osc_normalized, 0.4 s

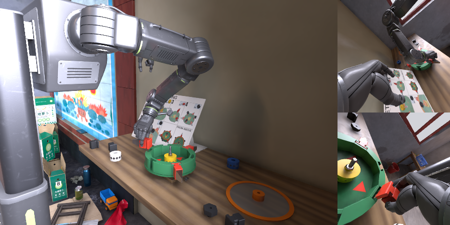R 302 -86 104, -9 13 -99, -90 -43 2, 13, tips 13 20 104, 13 53 105, 6 38 53, -9 36 47, -18 35 42. L 470 98 399, 0 0 -100, -17 99 0, 33, tips 12 -7 104, 12 -70 105, 5 -36 62, -8 -34 55, -18 -33 50. Base. Camera -192 -699 407, 71 67 -21, 69 -72 2

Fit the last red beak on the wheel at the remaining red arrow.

[0.000, -0.002, -0.068, 0.015, 0.009, -0.003, 1.00, 0.000, 0.000, 0.000, 0.000, 0.000, 0.000, 0.000, 0.000, 0.000, 0.000, 0.000, 0.000, 0.000, 0.000, 0.000, 0.000, 0.000, 0.000, 0.000, 0.000, 0.000, 0.18, 0.000, 0.000, 0.000, 0.000, 0.000, 0.000, 0.000, 0.000, 0.000, 0.000, 0.000, 0.000, 0.000, 0.000, 0.000, 0.000, 0.000, 0.000]
